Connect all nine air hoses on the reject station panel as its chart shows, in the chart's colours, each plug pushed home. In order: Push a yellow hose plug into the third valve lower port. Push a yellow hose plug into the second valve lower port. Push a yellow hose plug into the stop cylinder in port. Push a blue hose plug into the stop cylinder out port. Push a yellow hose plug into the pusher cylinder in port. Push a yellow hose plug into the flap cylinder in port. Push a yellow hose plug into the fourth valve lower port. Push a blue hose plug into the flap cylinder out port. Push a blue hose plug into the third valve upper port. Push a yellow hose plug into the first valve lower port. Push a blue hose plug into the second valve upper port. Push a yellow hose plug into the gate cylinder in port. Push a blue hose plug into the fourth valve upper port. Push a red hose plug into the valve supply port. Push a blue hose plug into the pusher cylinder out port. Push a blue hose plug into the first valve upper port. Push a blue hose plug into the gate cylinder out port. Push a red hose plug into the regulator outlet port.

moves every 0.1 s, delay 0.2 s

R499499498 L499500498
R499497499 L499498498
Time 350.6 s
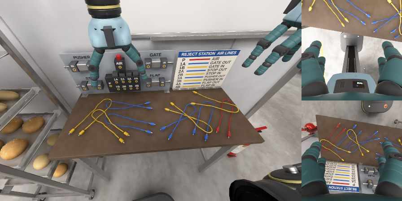C545 R580537316500600500403500477111t519434631i519566631m481566631r481434631e604506247 L481546317500600500597500523112t519566631i519434631m481434631r481566631e426506265 E486545

R499492499e500493501 L499492499e501493501
R499485499e500485501 L499484499e501485501
R499477498e500477500 L499476499e501477501
R499470498e499473501 L499471498e501474500
R499467498e498472501 L499468498e502473500
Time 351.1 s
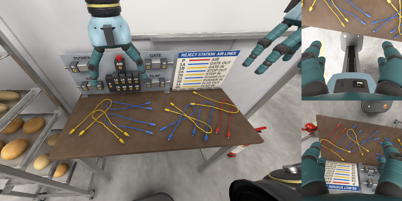C545 R580536316500600500403500477111t519434631i519566631m481566631r481434631e604505247 L481545317500600500597500523112t519566631i519434631m481434631r481566631e427506264 E486545

R499469498e499473502 L499470498e502474500
R499472498e499474501 L499472498e501475501
R499474499e500474501 L499474499e500475501
R499474499e500474501 L499474499e500474501
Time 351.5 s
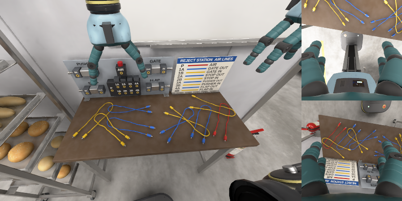C545 R580535316500600500403500477111t519434631i519566631m481566631r481434631e604504248 L481544317500600500597500523112t519566631i519434631m481434631r481566631e427505264 E486545

R499473498e500473501 L499473498e500474500
R499473498e500474500 L499473498e500474500
R499473498e500474500 L499474498e500474500
R499474498e500474501 L499474498e500474501
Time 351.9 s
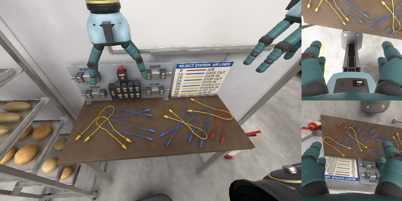C545 R580535316500600500403500477111t519434631i519566631m481566631r481434631e604504247 L481544317500600500597500523112t519566631i519434631m481434631r481566631e427505264 E486545

R499475498e501474501 L499475498e500474501
R499479498e502475500 L499479499e498475501
R499486498e501482500 L499486499e499482501
hold
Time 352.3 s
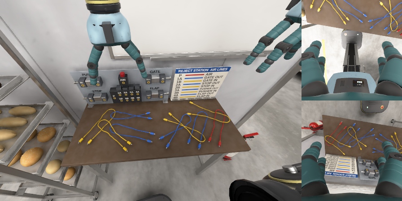C545 R580535316500600500403500477111t519434631i519566631m481566631r481434631e604504247 L481544317500600500597500523112t519566631i519434631m481434631r481566631e427505264 E486545

L499498498
hold
R499499499
hold
hold
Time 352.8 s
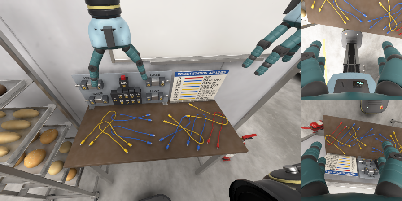C545 R580537316500600500403500477111t519434631i519566631m481566631r481434631e604506247 L481546317500600500597500523112t519566631i519434631m481434631r481566631e426506264 E486545

L500500498
L504502498499501497500
L511505496498502493500
L519509494496503488500
L529512491494503483500
L538513488492503477500e489521516
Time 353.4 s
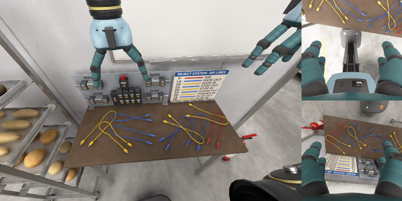C545 R580537316500600500403500477111t519434631i519566631m481566631r481434631e604506247 L484547316506600498598494521112t519566631i519434631m481434631r481566631e426507266 E486545

L547510483489503471500e486528519
L553504479486502465500e483534521
L555494476483500460500e481540521
L555481474479497455500e479546521
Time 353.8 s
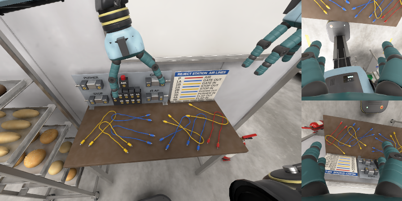C545 R580537316500600500403500477111t519434631i519566631m481566631r481434631e604506247 L498551312531594488594472520112t519566631i519434631m481434631r481566631e422515272 E486545

R499499498 L549466475475494451500e477553519
L539450481470490448500e476560516
L522436491465487446500e476567512
L502427505460484445500e476571506
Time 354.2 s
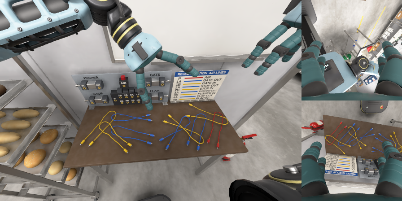C545 R580537316500600500403500477111t519434631i519566631m481566631r481434631e604506247 L519541303578554468563432538112t519566631i519434631m481434631r481566631e415532278 E486545

L479424522455481445500e476576500
L454429540450479446500e477580491
L429442556446478448500e480582483
L409463566443478450500e483583474
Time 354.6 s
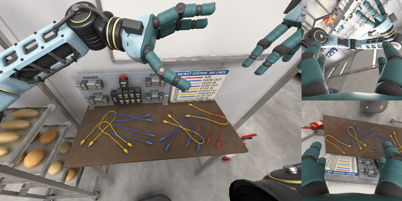C545 R580537316500600500403500477111t519434631i519566631m481566631r481434631e604506247 L517514308596482479507441580112t519566631i519434631m481434631r481566631e407555279 E486545

L407487561443481453500e490581468
L423509540445487458500
L443527517448492464500
L458542499449496471500e523578459
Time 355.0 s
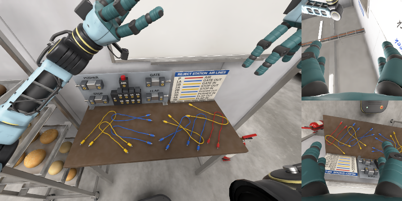C545 R580537316500600500403500477111t519434631i519566631m481566631r481434631e605506247 L490504328576439523471501596112t519566631i519434631m481434631r481566631e402581269 E486545

L464557491450497478500e526573451
L454587502446493489500e520562440
L431627521440485501500e507546429
L410663523433481512500e494530422
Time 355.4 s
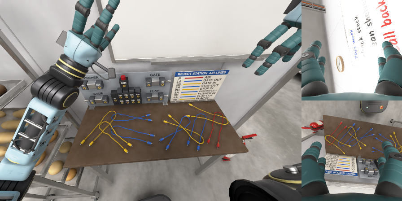C545 R580536316500600500403500477111t519434631i519566631m481566631r481434631e604506247 L474519331553445565476563573112t519566631i519434631m481434631r481566631e408605253 E486545

L404679501431483518500e488516420
L409674467433489520500e487504423
L418655440439493523500e487494428
L426633425446497527500e486485436
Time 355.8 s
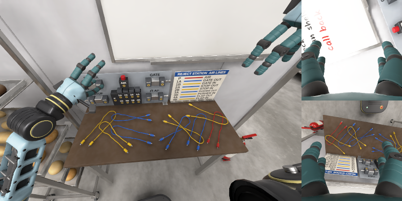C545 R580536316500600500403500477111t519434631i519566631m481566631r481434631e605506247 L442582335538524589455589496112t519566631i519434631m481434631r481566631e405613225 E486545

L432610417452501528500e485479444
L438590413456505527500e485475452
L445571413459507523500e485473460
L453553416463508519500e486472467
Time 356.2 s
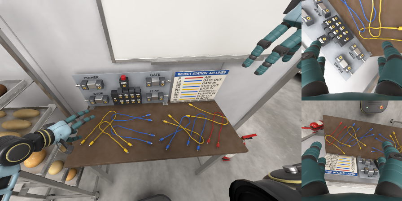C545 R580537316500600500403500477111t519434631i519566631m481566631r481434631e605506248 L417625308521577560432555452112t519566631i519434631m481434631r481566631e401607203 E486545

L460538423466508516500e487473473
L467526431470508513500
L473517441474508510500
L479511452479507508500
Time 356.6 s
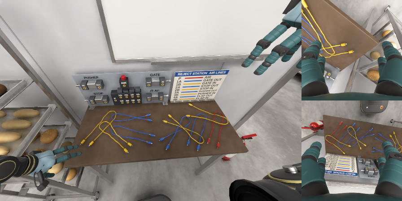C545 R580537316500600500403500477111t519434631i519566631m481566631r481434631e605506248 L403640283509596527420523445112t519566631i519434631m481434631r481566631e397598192 E486545

L484507464484505506500
L489504476489504504500
L494501486493502502500
hold
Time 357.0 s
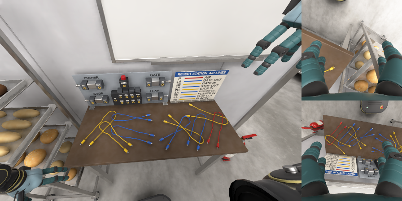C545 R580537316500600500403500477111t519434631i519566631m481566631r481434631e605506248 L395644266501600503414502448112t519566631i519434631m481434631r481566631e395593188 E486545

hold
hold
hold
hold
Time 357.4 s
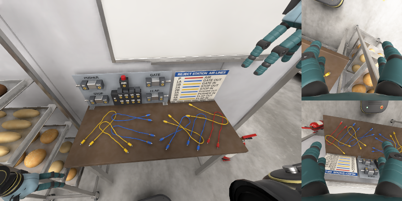C545 R580537316500600500403500477111t519434631i519566631m481566631r481434631e605506248 L395644265500600500414500449112t519566631i519434631m481434631r481566631e394593189 E486545

hold
L501500498
hold
hold
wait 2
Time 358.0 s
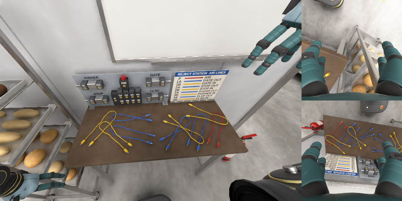C545 R580537316500600500403500477111t519434631i519566631m481566631r481434631e605506248 L395644265500600500414500449112t519566631i519434631m481434631r481566631e395593188 E486545

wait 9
R501504501
R502514505498499498500e505505509
R503530512496497497500e510511520
R504548519494494495500e515519531
R504566523493492495500e520529539
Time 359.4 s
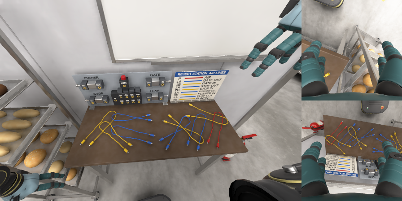C545 R581541318502600498403501476111t519434631i519566631m481566631r481434631e606507251 L395644265500600500414500449112t519566631i519434631m481434631r481566631e395593189 E486545

R503583524492490494500e523541544
R500598520493489495500e526555544
R497607513495489497500e527568539
R493610504498491500500e526580529 L500499499
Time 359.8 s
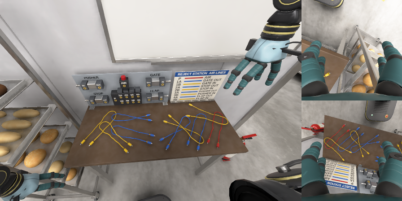C545 R582567326509599488406505465111t519434631i519566631m481566631r481434631e613519265 L395644264500600500414500449112t519566631i519434631m481434631r481566631e395593188 E486545

R491607495501495503500e524588514
R491599488504501505500e521592498
R492588484506507506500e514593483
R494577481507513506500e507590470
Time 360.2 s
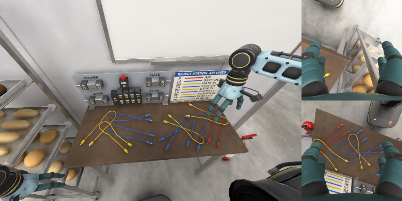C545 R580604326509599487409503458111t519434631i519566631m481566631r481434631e621547272 L395644264500600500414500449112t519566631i519434631m481434631r481566631e395592188 E486545

R497567478507518506500e500583459
R502558476507522504500e494572452
R505549475506523502500e489560450
R507540475505522500500e486547452
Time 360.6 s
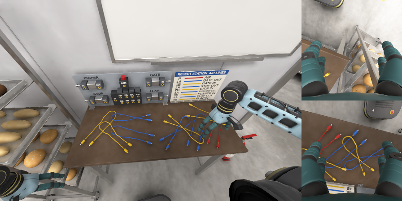C545 R578631318499600495402498479111t519434631i519566631m481566631r481434631e622576260 L395644264500600500414500449112t519566631i519434631m481434631r481566631e394592188 E486545

R508531476504520499500e485536457
R508524479503517499500e486526464
R507516484502512499500e489517474
R504509490501507499500e493509485
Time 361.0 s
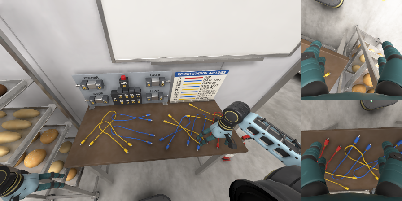C545 R581641312499600499400499500111t519434631i519566631m481566631r481434631e618590245 L395644265500600500414500449112t519566631i519434631m481434631r481566631e394592188 E486545

R502504496
hold
hold
hold
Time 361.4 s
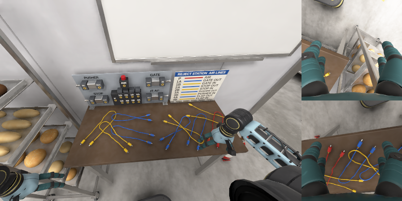C545 R582644310500600500400500506111t519434631i519566631m481566631r481434631e616592241 L395644265500600500414500449112t519566631i519434631m481434631r481566631e394592188 E486545

hold
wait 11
B504497498
B512490493
B523481487
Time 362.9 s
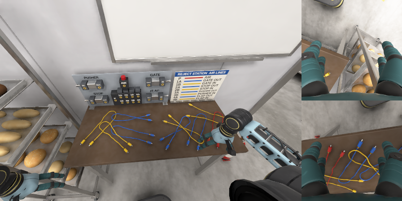C545 R582644310500600500400500506111t519434631i519566631m481566631r481434631e616592242 L395644265500600500414500449112t519566631i519434631m481434631r481566631e395593189 E486545

B533473482
B542466478
B547461475
B549459473
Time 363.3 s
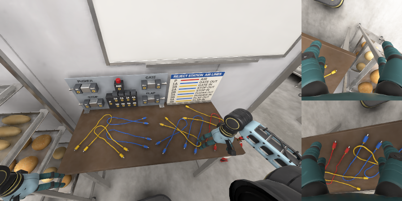C545 R582644310500600500400500506111t519434631i519566631m481566631r481434631e617592243 L395644265500600500414500449112t519566631i519434631m481434631r481566631e395593190 E486545

B548460473
B545463475
R500499497 B539468479
B530475484
